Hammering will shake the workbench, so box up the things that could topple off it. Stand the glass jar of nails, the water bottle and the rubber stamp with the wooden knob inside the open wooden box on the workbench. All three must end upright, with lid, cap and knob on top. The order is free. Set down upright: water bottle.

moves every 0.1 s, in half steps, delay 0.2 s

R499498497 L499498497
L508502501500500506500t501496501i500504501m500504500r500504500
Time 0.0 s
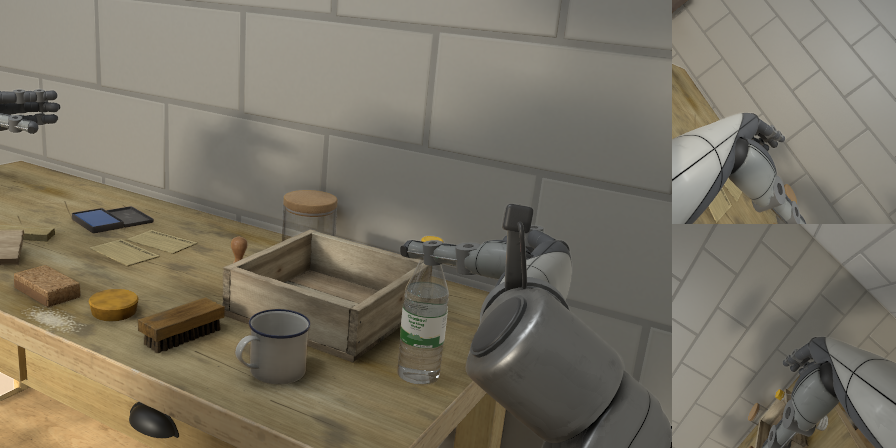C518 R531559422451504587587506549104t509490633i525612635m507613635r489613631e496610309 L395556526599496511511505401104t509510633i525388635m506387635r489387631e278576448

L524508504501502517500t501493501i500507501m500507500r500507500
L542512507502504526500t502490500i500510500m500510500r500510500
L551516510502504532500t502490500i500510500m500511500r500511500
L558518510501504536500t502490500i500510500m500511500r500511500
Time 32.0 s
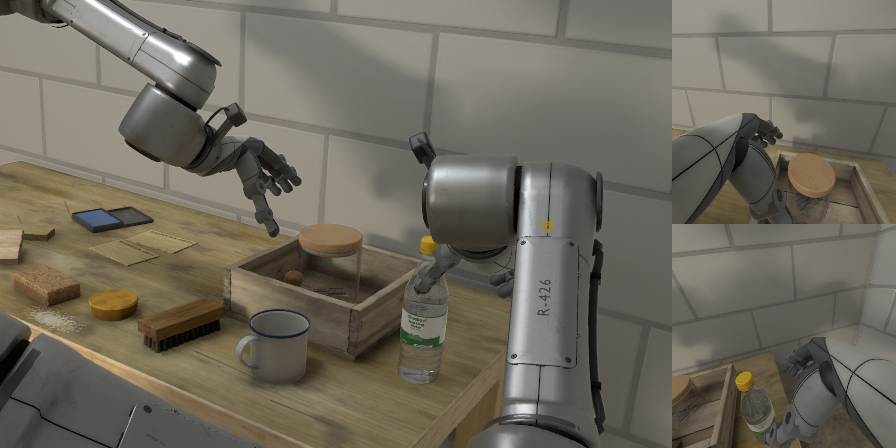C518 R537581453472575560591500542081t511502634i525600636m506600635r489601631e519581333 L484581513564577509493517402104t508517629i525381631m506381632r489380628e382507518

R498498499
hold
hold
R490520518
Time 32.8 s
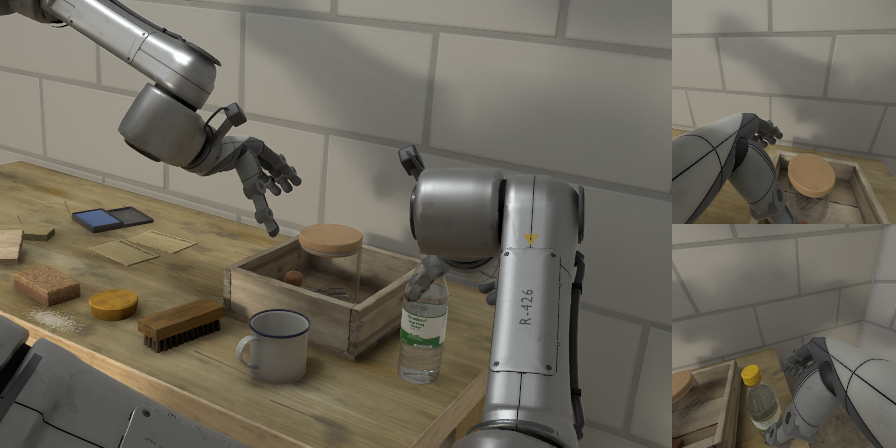C518 R534588459472575560591500543082t511502634i525600636m506600635r489601631e517585337 L484581513564577509493517402104t508517629i525381631m506381632r489380628e382507518

R484538529
R491520516
hold
hold
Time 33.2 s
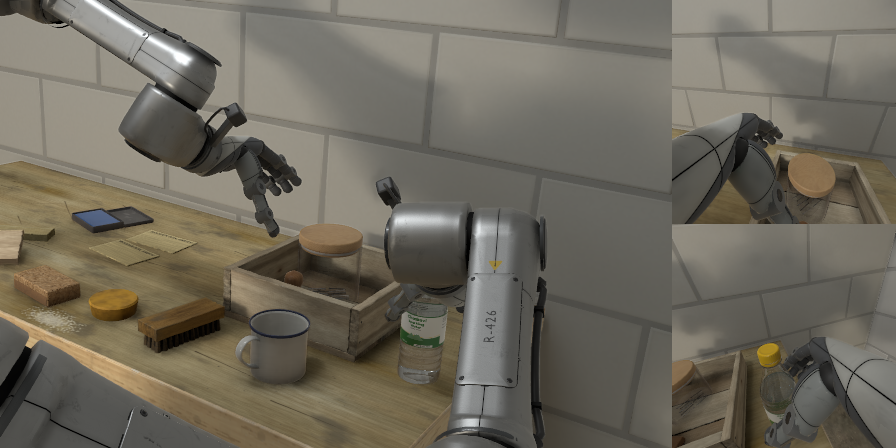C518 R530596466472575560591500542082t511502634i525600636m506600635r489601631e514589342 L484581513564577509493517402104t508517629i525381631m506381632r489380628e382507518

hold
Rt501503500i500498500m500497500r500497500
Rt501507500i500495500m500493500r500493500
Rt502510500i500491500m500490500r500490500
Rt502511500i500490500m500489500r500489500
Rt502511500i500490500m500489500r500489500
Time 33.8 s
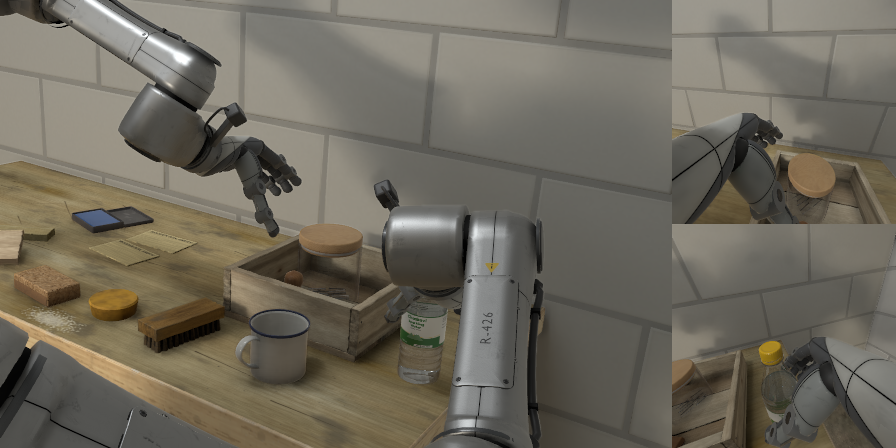C518 R530596466472575560591500542073t511507634i525597636m506596635r489596631e514589342 L484581513564577509493517402104t508517629i525381631m506381632r489380628e382507518

Rt502510500i500490500m500489500r500489500
Rt501509500i500489500m500495500r500495500
Rt500497500i500495500m500500499r500495500
Rt500501499i500499499m500498499r500496500
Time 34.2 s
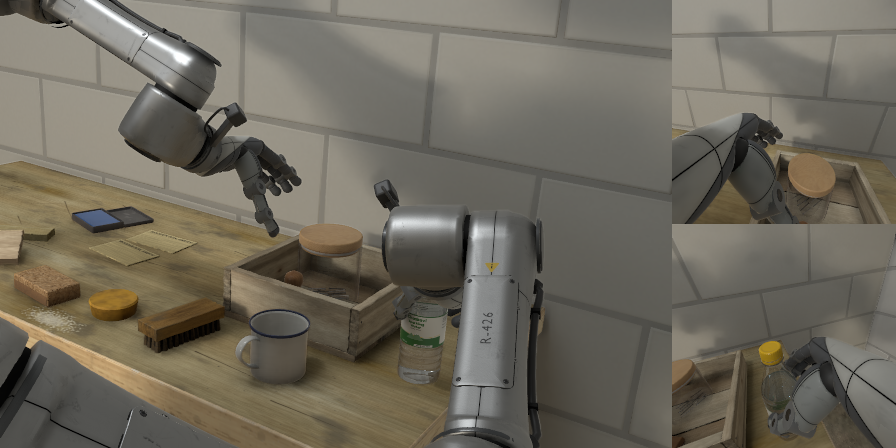C518 R530596466472575560591500542049t513518634i525583636m506583636r489582631e514589342 L484581513564577509493517402104t508517629i525381631m506381632r489380628e382507518

Rt500507499i500496499m500496499
Rt501516498i499493499m500495500
Rt501516498i499492499
R499486497t501516498i499491499m500494499r500499500e498502506
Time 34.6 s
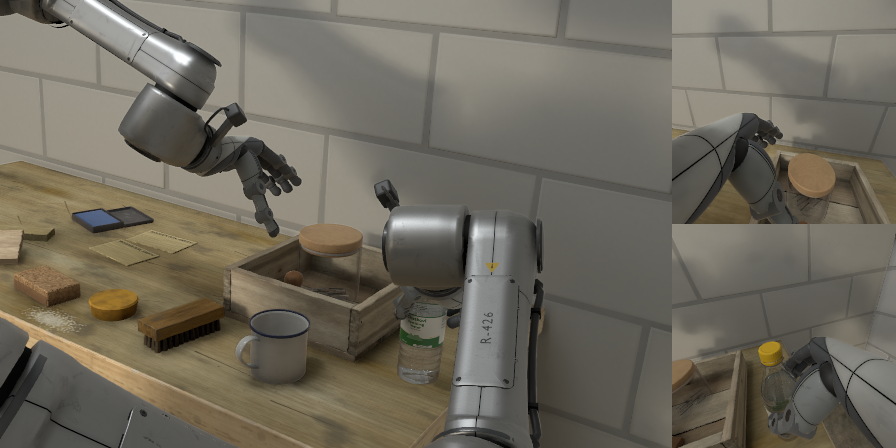C518 R530597466472575560591500542048t513518634i525582635m506582635r489578631e514589342 L484581513564577509493517402104t508517629i525381631m506381632r489380628e382507518

R499468497t501516498i499490499m500493499r500498500
R499442502502498501500t501515497m500492498r500497500
R500420506t501515497r500498500
R500408519500494500500t501516497i500491498
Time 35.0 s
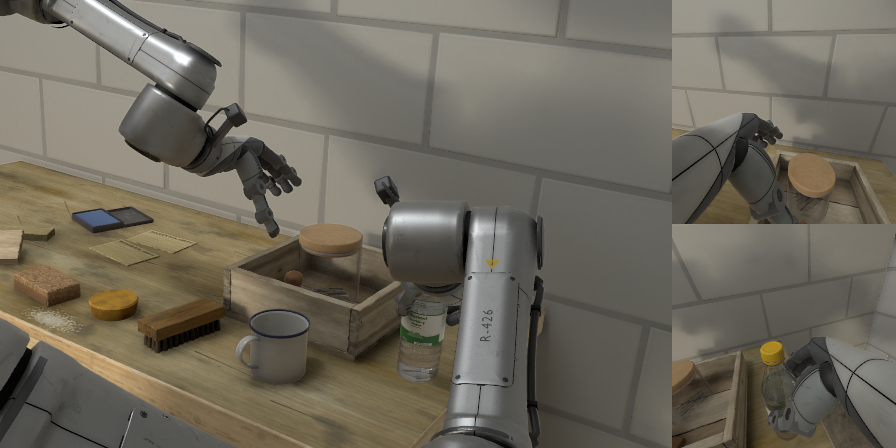C518 R530591466471574560590500543046t513519634i525581636m506582635r489576631e515587343 L484581513564577509493517402104t508517629i525381631m506381632r489380628e382507518

R502408540500490500500t501516497e515444557
R503418562500486500500t501516497
R500430576500482500500t501516498m500494499
R483442579501480498500t501516498
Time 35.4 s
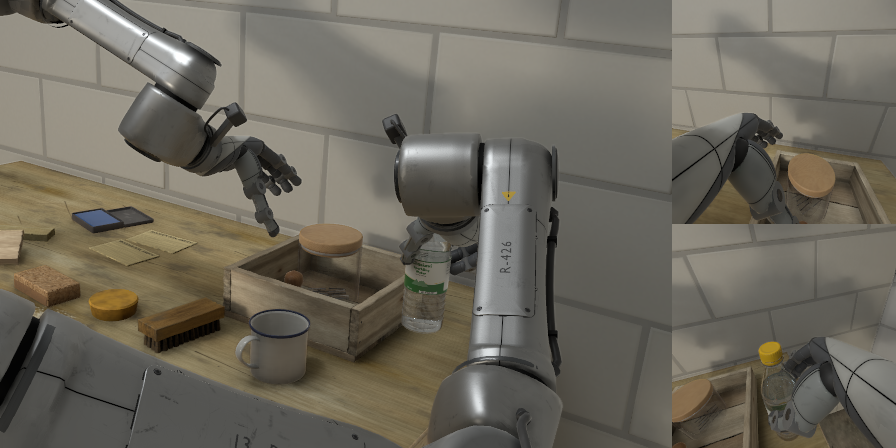C518 R531574474467574558587501549045t513519634i525581635m506581635r489575631e518575354 L484581513564577509493517402104t508517629i525381631m506381632r489380628e382507518

R457454572503476499500t501516498
R433468558503474499500t501516497e480484563
R418484538502476501500t501516497
R417500523502480501500t501516497
